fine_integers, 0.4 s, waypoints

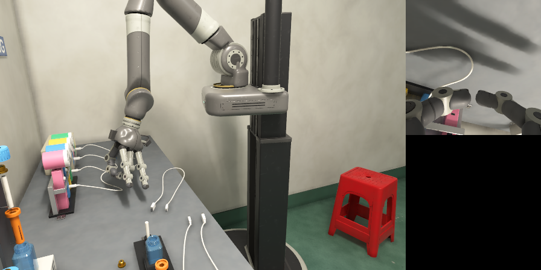R 483 220 73, 33 27 -90, -67 74 -2, 6, tips 0 -16 158, 30 125 157, 0 13 160, -30 125 157. Base. Camera 234 1105 462, -6 -96 -28, -100 7 -4
48275,21953,7282,-9871,25275,1911,564,0,-1562,15761,3034,12493,15674,0,1332,16003,-3034,12510,15666,0,0,0

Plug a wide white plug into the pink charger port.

40607,26967,6762,-15632,23182,4258,602,0,-1582,15797,3034,12512,15707,0,1323,16010,-3034,12499,15679,5,0,1
